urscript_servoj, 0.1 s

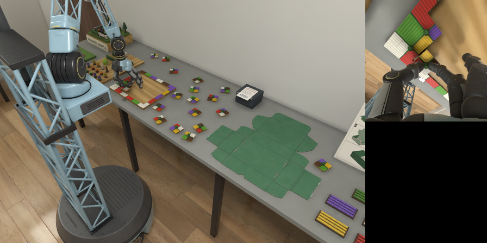R joints -44 39 -19 136 60 14 12, 443 200 61, 0 0 -100, 74 -67 0, 9, tips 0 -17 175, 30 95 176, 0 15 178, -30 94 177. Torso joints 578. Base. Camera -286 -1078 999, 51 54 -66, 71 -70 -2
servoj([-0.7742, 0.6757, -0.3250, 2.3760, 1.0470, 0.2360, 0.2177])
rq_move(240)
set_thumb([0.000, -0.017, 0.175])
set_index([0.030, 0.095, 0.176])
set_middle([0.000, 0.015, 0.178])
set_ring([-0.030, 0.094, 0.177])
set_torso([0.578])
set_base([0.000, 0.000, 0.0000])

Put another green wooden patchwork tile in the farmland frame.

servoj([-0.7506, 0.6788, -0.2959, 2.3768, 1.0668, 0.2155, 0.1996])
rq_move(255)
set_thumb([0.000, -0.011, 0.173])
set_middle([0.000, 0.004, 0.173])
set_base([0.000, 0.000, 0.0003])
